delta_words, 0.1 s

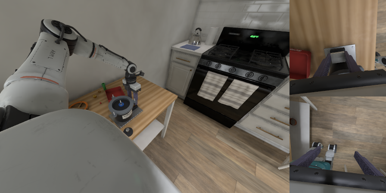R 315 207 -55, 0 100 0, 71 0 -71, 128. L -86 499 506, -1 100 -3, 72 -1 -69, 50. Base. Head 45 42. Camera 562, 0 67 74, 100 0 0

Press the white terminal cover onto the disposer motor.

R right 0 L left 1 down 2 away 3 tipnear 2 tipleft 1 close 10 B500500500
